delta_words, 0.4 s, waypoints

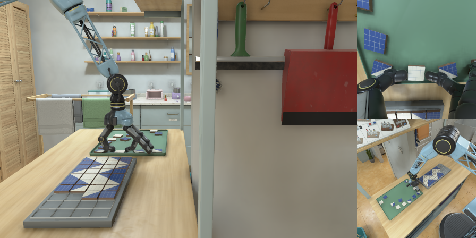R -240 351 1193, 1 100 0, 100 -1 -6, 39, tips 0 -32 158, 30 124 157, 0 30 161, -30 124 157. Camera 364, 0 18 98, 100 0 0

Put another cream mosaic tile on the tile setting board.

R right 0 close 12t500506500i500500500m500494499r500500500
